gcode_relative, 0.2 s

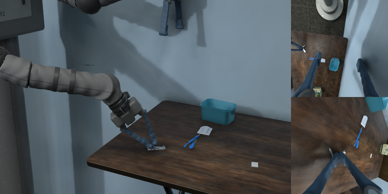R 720 32 25, 44 40 -80, 59 54 60, 0. L 570 370 325, 0 0 -100, -12 99 0, 124. Camera 1487 -1040 678, -56 75 -35, 80 59 0

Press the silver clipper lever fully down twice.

T1 G91 G1 X1.2 Y1.0 Z8.7
T2 G91 G1 X0.1 Y-0.1 Z0.0
